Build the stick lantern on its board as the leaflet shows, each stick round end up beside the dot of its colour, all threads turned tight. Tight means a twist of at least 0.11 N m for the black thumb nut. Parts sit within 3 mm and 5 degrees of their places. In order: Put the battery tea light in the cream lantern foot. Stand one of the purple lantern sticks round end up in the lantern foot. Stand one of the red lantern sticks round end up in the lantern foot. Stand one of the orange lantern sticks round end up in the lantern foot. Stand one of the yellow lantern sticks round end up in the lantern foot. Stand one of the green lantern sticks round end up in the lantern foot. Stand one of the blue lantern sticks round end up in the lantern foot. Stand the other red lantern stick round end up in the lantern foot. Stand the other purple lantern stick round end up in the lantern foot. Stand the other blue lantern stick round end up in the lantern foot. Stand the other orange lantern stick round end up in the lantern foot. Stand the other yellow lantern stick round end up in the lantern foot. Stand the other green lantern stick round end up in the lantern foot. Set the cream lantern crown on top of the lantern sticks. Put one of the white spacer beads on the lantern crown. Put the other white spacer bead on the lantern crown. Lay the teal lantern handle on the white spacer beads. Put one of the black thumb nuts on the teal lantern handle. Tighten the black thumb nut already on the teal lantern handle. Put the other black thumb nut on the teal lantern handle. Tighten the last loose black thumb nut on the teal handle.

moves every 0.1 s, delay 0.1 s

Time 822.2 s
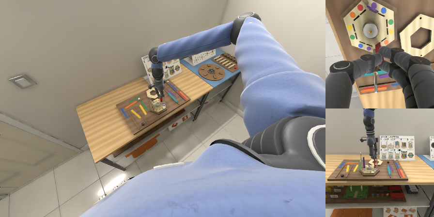C555 R492680412504599512459491591000t500493676i515507677m485509678e586553390 E480555

Rt500491500i500507500m500507500
Rt500492501i500506501
Rt500494501m500504500
hold
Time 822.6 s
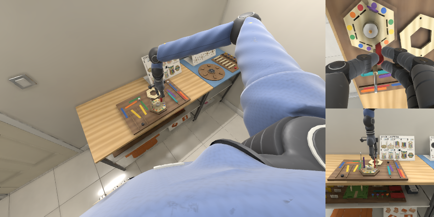C555 R492680412504599512459491591006t500485676i515513677m485515678e586553390 E480555

hold
R500494499t500499500i500501500
R500486499
R500472499500497500500
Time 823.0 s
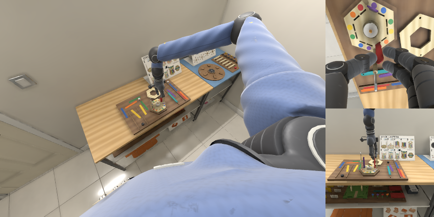C555 R492678412504599512459491591010t500483676i515515678m485516678e587553390 E480555

R502458499499493499500e509476497
R511453498498485499500e516471495
R522457497497475498500e528472490
R533474499497468497500e530471488
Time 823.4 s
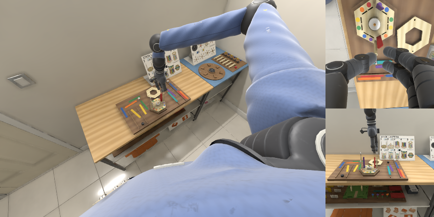C555 R496661412503599511444493582011t500483676i515516678m485516678e592543388 E480555

R543500498497466497500e532483486
R544515499497467497500t500501500e534496486
R543524499497467498500t500505498i500497499m500497499e533508486
R541527499497466498500t500502500i500499500m500499500e532512486
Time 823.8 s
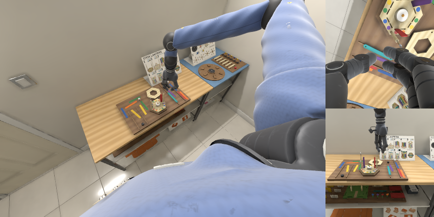C555 R513663412502600509410498545010t500483676i515516678m485516678e606535383 E480555

R540528500497467498500t500505498i500496499m500496499e531512486
R540528502497467499500t500508497i500494498m500494498e528512486
R539528505498466499500t500500501i500500501m500500501e524511487
R539528507498466499500t500496502e522510488
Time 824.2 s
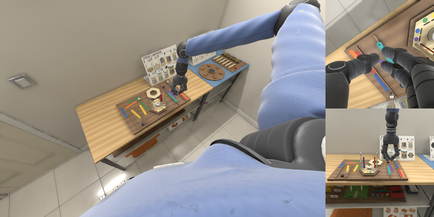C555 R531676413501600505400502495000t500490674i515511676m485512676e619539376 E480555

R539527510498466500500i500504502e519509489
R538528513498466500500
R537528516499466500500i500501500
R533527517500471500500e512518493
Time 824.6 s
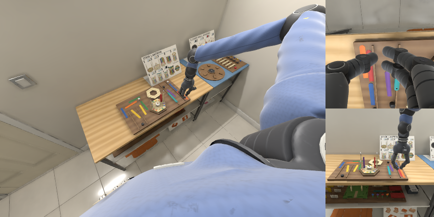C555 R548689418500600502416501446007t500485676i515514678m485514678e626543372 E480555

R530527515500478500500t500499500
R522525510500487500500
R510521504500495500500
R502513500501499500500e505526496
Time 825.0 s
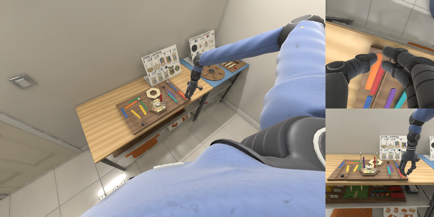C555 R559701424500600500434500425008t500484676i515514678m485514678e629549370 E480555

R500504499
R501500498501500500500
hold
hold
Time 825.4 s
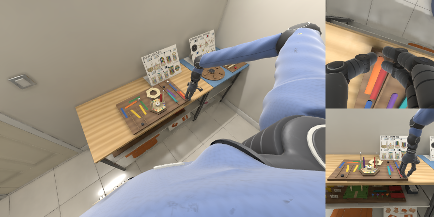C555 R560704425500600501435501424008t500484676i515514678m485514678e631555369 E480555

R498499500
R497500500
R497502500
R498503500
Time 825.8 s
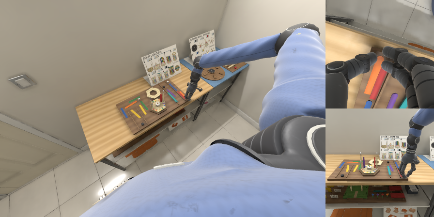C555 R559704425500600501435501424008t500484676i515514678m485514678e630555369 E480555

R499504499
R500504498
R500504499
R499504499
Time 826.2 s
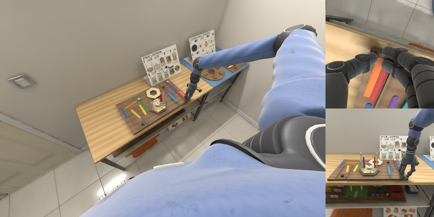C555 R559707425500600501435501424008t500484676i515514678m485514678e630557370 E480555

R499504499
R500498499
Rt500500501
R499499499
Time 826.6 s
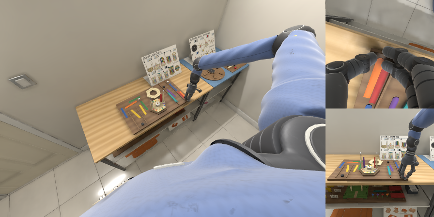C555 R560707425500600501435501424008t500484676i515514678m485514678e629557370 E480555

hold
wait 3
R500500499
R503500501
R505500503
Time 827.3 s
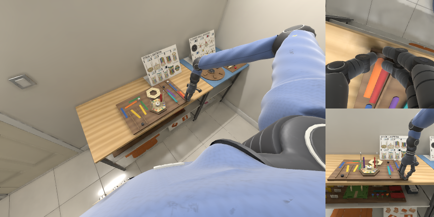C555 R559707425500600501435501424008t500484677i515514678m485514678e629557370 E480555

R506499504t500499500
R506499503
R503499501t500499500
R501498500
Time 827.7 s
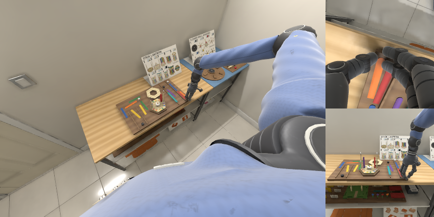C555 R562707427499600501435500424007t500484677i515514678m485515678e630557369 E480555

R500494499
R499490498
R499491498
hold
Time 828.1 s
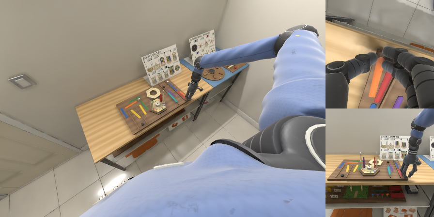C555 R562706427499600501435501424008t500484677i515514678m485515678e631556369 E480555

hold
hold
R498491500500501500500t500502499i500499499m500498499e497495502
R496483502500504500500t500505498i500496499m500496499
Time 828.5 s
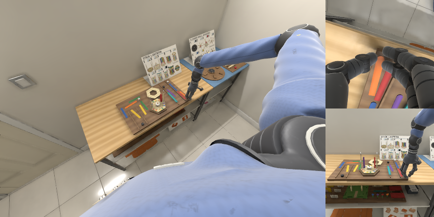C555 R562705427500600501435501424008t500484677i515514678m485515678e631556369 E480555

R487481509500509500500t500502500i500499500m500498500
R480487514500512500500t500505499i500496499m500496499
R483499512500509500500t500508497i500494498m500493498
R493511504t500501500i500499500m500499500
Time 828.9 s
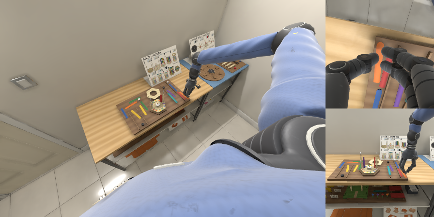C555 R556701432499600501425500434000t500488675i515511677m485511677e628556371 E480555

R498509499500501500500t500496502i500502501m500502501
R500501499
Ri500502501
hold
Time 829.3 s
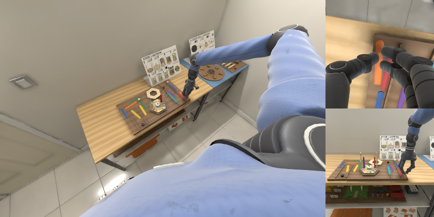C555 R556704432499600501424500435002t500487676i515511677m485511678e625558372 E480555

hold
hold
R498499499
R498501500
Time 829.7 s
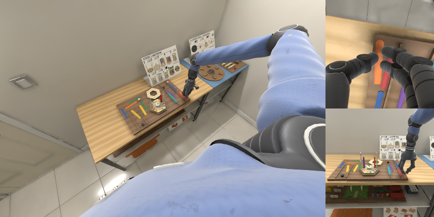C555 R556704433499600501424500435003t500486677i515512678m485512678e625558372 E480555

R498502500
R499503499
R499504499
R499504498
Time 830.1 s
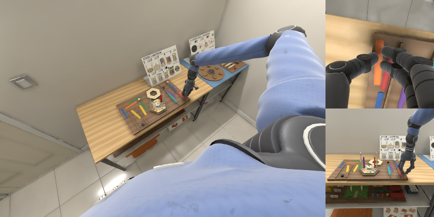C555 R555706433499600501424500435003t500486677i515512678m485512678e624559373 E480555

R499504498
R500504499
R500504499
R500503499
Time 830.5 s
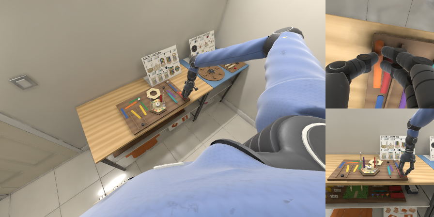C555 R555709433499600501424500435003t500486677i515512678m485512678e623560373 E480555

R500503499
R499498499
hold
hold
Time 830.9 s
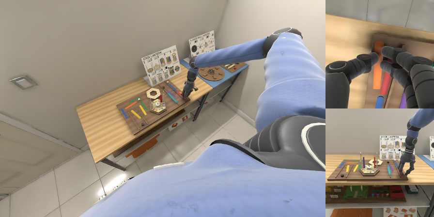C555 R555709433499600501424500435003t500487677i515512678m485512678e623561374 E480555

hold
R500498498
hold
Rt500505500i500496500m500496500
hold
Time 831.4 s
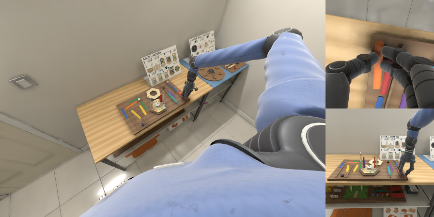C555 R555709433499600501424500435003t500486677i515512678m485512678e623561373 E480555

R500497499t500505500i500495500m500495500
R500494499t500502499i500498500m500498500
R499490499t500505497i500497498m500496498
R499486499t500508496i500495497m500494497
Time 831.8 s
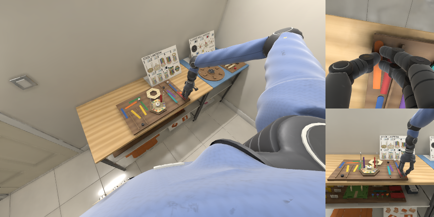C555 R555708433499600501424500435000t500490677i515509678m485509679e624560373 E480555

R499485499
R499490498
hold
hold
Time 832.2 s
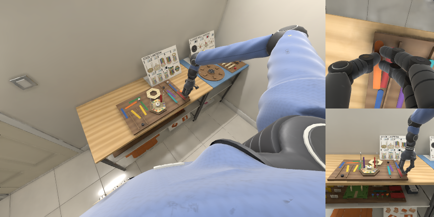C555 R555704433499600501424500435000t500490677i515509678m485509678e625558372 E480555

R497492497500501500500
R493485494500503503500
R485482487501510511500
R479483481501519520500
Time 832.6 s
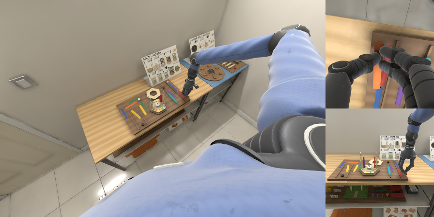C555 R554701432498600501423499437000t500490677i515509678m485509678e627557371 E480555

R479486478499525526500e550510459
R480488479497528529500e548512457
R479489481494529530500e543514457
R478490481491529530500e537517459
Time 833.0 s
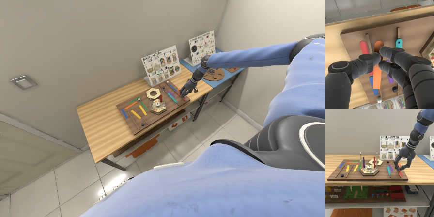C555 R544695424466594507411470466000t500490677i515509678m485509678e646561356 E480555

R479491481489529530500e530515464
R480492481488529530500
R480491481486528530500
R480492480485527529500
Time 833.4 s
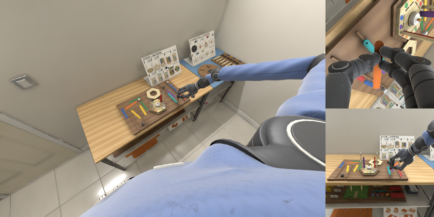C555 R534691417434574516427433512000t500490677i515509678m485509678e658567341 E480555

R481493481484527529500
R480494481483527530500
R480494481482527530500e499524494
R479494481482526530500
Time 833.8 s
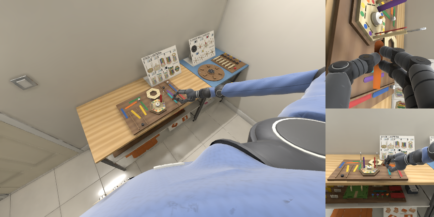C555 R524688410418548531472419552000t500490677i515509678m485509678e663574333 E480555

R478494481482525530500
R479495480481525530500
R479494481482525531500
R478494481483525531500
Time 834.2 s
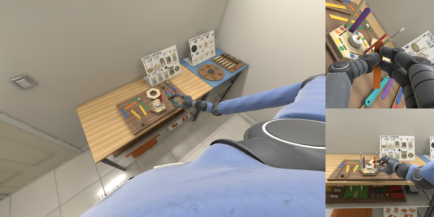C555 R516684403418524552528438573000t500490677i515509678m485509678e660587333 E480555

R477495481483524531500e471560500
R476496481484523531500e466563499
R476497482488520525500e466560496
R477498483492515519500e468552494
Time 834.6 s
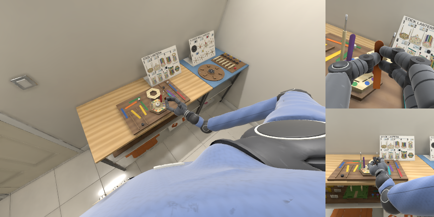C555 R507682397433506574572481567000t500490677i515509678m485509678e649610333 E480555

R482503489496509511500
R489508496
R495506499
hold
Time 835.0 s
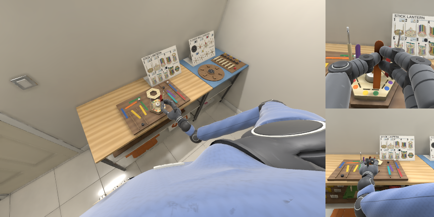C555 R500683393443502582582500557000t500490677i515509678m485509678e640625331 E480555

hold
hold
hold
R499499499501500501500
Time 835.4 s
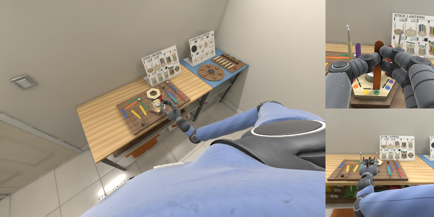C555 R500684393443501582582500557000t500490677i515509678m485509678e639626331 E480555

R498499499502500502500
R498499499503500502500
R499501499
R499504499501500501500
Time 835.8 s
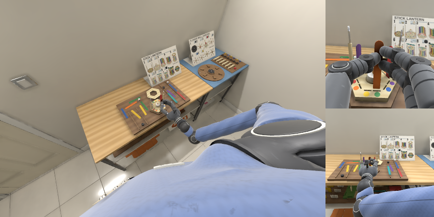C555 R499684393443498582582500557000t500490677i515509678m485509678e638628331 E480555

R499504499
R499504499
R499505499
R500497499
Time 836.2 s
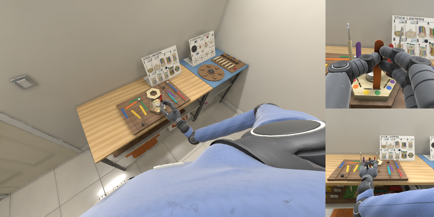C555 R499686393443497582582501557000t500490677i515509678m485509678e637630330 E480555

R500495499
hold
hold
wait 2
R499495499
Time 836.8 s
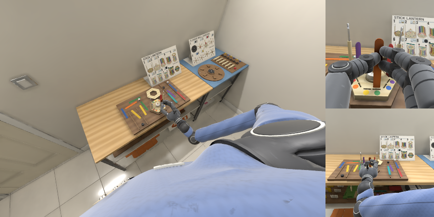C555 R499686393443497582582501557000t500490677i515509678m485509678e637629330 E480555

R499492499
R499493499
hold
hold
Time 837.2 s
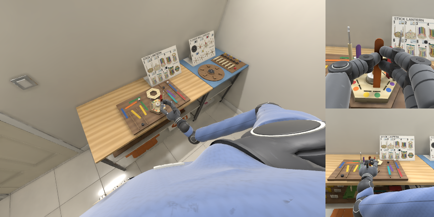C555 R499684393443497582582501557000t500490677i515509678m485509678e638629330 E480555

hold
R500499499500500499500
R500501499498500498500
R500503499
R500504499499499499500
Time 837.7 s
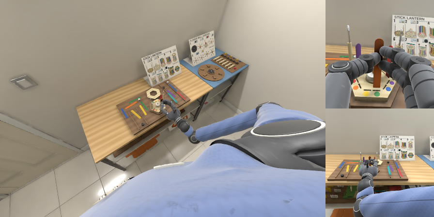C555 R499684393443499582582500557000t500490677i515509678m485509678e638628330 E480555

R500505499
R500504499
R499504499
R499504499
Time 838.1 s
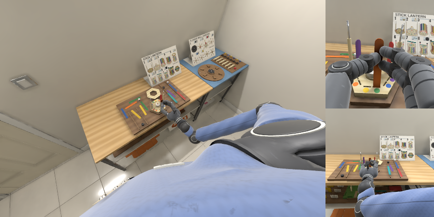C555 R499687393443500582582500557000t500490677i515509678m485509678e638628330 E480555

R499504499
R499504499
R499504498
R500505498
